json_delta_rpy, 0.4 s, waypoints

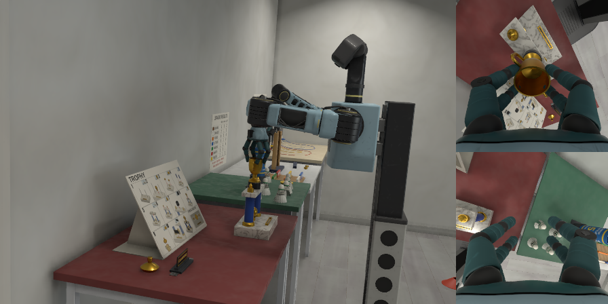R 455 -346 364, 41 -11 -91, 33 -91 25, 48, tips 19 -32 131, 19 32 131, -19 33 131, -19 -33 131. L 412 -94 293, 0 0 -100, -79 61 0, 38, tips 20 27 130, 19 -27 131, -19 -28 131, -19 28 131. Base. Camera 57 1757 587, 25 -96 -14, -96 -26 6

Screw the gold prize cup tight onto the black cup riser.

{"right": {"position": {"x": 0.1, "y": 0.1, "z": 0.0}, "rotation": {"roll": -0.1, "pitch": 0.1, "yaw": 0.0}, "grip": 0.44, "thumb": {"thumb_x": 0.0, "thumb_y": -0.2, "thumb_z": 0.0}, "index": {"index_x": 0.0, "index_y": 0.3, "index_z": 0.0}, "middle": {"middle_x": 0.0, "middle_y": -0.3, "middle_z": 0.0}, "ring": {"ring_x": 0.0, "ring_y": 0.3, "ring_z": 0.0}}, "left": {"position": {"x": 0.4, "y": 0.9, "z": 0.4}, "rotation": {"roll": 0.0, "pitch": 0.1, "yaw": -2.5}, "grip": 0.22, "thumb": {"thumb_x": -0.4, "thumb_y": -1.9, "thumb_z": -0.5}, "index": {"index_x": 0.5, "index_y": 4.4, "index_z": -1.0}, "middle": {"middle_x": 0.5, "middle_y": 4.7, "middle_z": -1.0}, "ring": {"ring_x": 0.5, "ring_y": -4.5, "ring_z": -1.0}}, "base": {"forward": -0.1, "left": -0.2, "turn_left": 0.0}}
